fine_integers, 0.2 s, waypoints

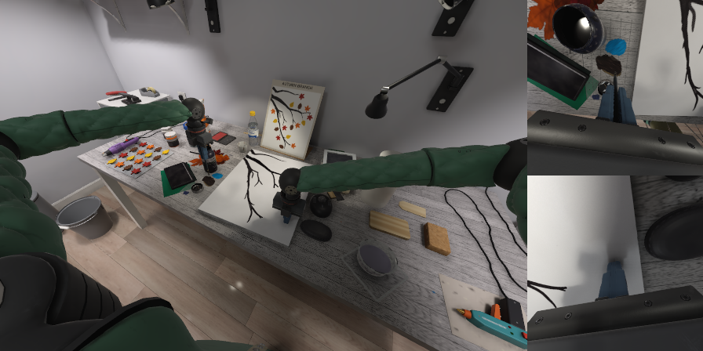R 576 103 789, 0 0 -100, -6 -100 0, 0. L 678 523 923, 0 0 -100, -25 -97 0, 7. Base. Head 21 41. Camera 140 35 1400, 70 27 -66, 35 -93 0
57597,10266,78924,-31359,947,8,0,67753,52307,92312,31153,-3967,-70,693,0,0,0,3626,7100

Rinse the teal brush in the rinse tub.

57622,10245,78571,-31384,940,-12,46,72323,50010,92294,31156,-3979,-4,0,-3,2,-1,3617,7096
